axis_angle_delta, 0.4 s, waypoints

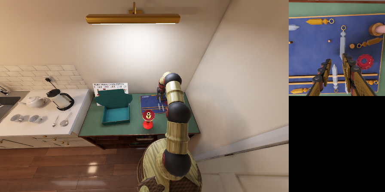R 672 -308 99, -2 1 -100, -30 -95 -1, 29. Base. Camera 52 157 1080, 58 -24 -78, -38 -93 0

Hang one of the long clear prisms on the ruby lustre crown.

position: 2.4 -2.5 -2.3; rotation: -0.20 -0.55 -0.81 1.7
base: 0.0 0.0 0.0
